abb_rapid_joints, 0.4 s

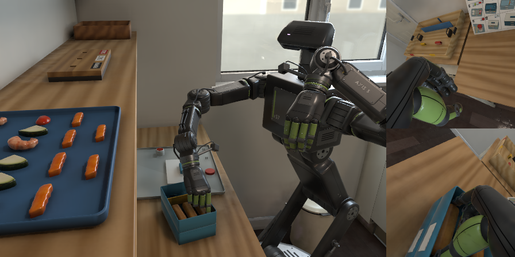R joints 84 6 -97 64 111 -47 -38, 524 113 71, 2 3 -100, 7 100 3, 67, tips 16 -9 124, 16 101 125, 6 44 69, -10 41 62, -21 40 56. L joints 115 70 -68 122 85 -115 69, 372 335 373, -1 0 -100, -90 -43 1, 18, tips 15 -30 125, 21 -63 125, 5 -63 125, -12 -63 122, -27 -66 109. Torso joints 449. Base. Camera 939 895 740, -40 -82 -40, -90 44 0
T_ROB_R: MoveAbsJ [84.4,6.5,-97.3,64.2,110.7,-46.7,-38.4], vmax, fine, tool0;
T_ROB_R: g_MoveTo 66.6;
T_ROB_R: Set_thumb [15.6,-9.2,124.0];
T_ROB_R: Set_index [15.7,100.7,125.4];
T_ROB_R: Set_middle [6.5,43.9,69.2];
T_ROB_R: Set_ring [-9.6,41.0,61.7];
T_ROB_R: Set_little [-21.2,40.2,55.6];
T_ROB_L: MoveAbsJ [115.2,70.5,-68.1,122.3,84.6,-114.8,69.1], vmax, fine, tool0;
T_ROB_L: g_MoveTo 18.4;
T_ROB_L: Set_thumb [14.9,-30.0,124.7];
T_ROB_L: Set_index [20.8,-63.4,125.4];
T_ROB_L: Set_middle [4.5,-63.4,124.8];
T_ROB_L: Set_ring [-12.3,-63.3,121.6];
T_ROB_L: Set_little [-27.3,-65.6,108.9];
Set_torso [449.0];
Set_base [0.0,0.0,0.0];

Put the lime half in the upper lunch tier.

T_ROB_R: MoveAbsJ [85.8,6.3,-98.8,64.3,112.7,-46.1,-38.6], vmax, fine, tool0;
T_ROB_R: g_MoveTo 66.4;
T_ROB_R: Set_thumb [15.6,-9.3,124.3];
T_ROB_R: Set_index [15.7,101.5,125.6];
T_ROB_R: Set_middle [6.5,43.9,69.4];
T_ROB_R: Set_ring [-9.7,41.3,61.7];
T_ROB_R: Set_little [-20.9,40.2,55.6];
T_ROB_L: MoveAbsJ [115.4,70.3,-68.0,122.1,84.7,-115.0,69.0], vmax, fine, tool0;
T_ROB_L: Set_thumb [14.8,-30.1,124.7];
T_ROB_L: Set_ring [-12.2,-63.5,121.7];
T_ROB_L: Set_little [-27.3,-65.7,108.9];
Set_torso [447.3];
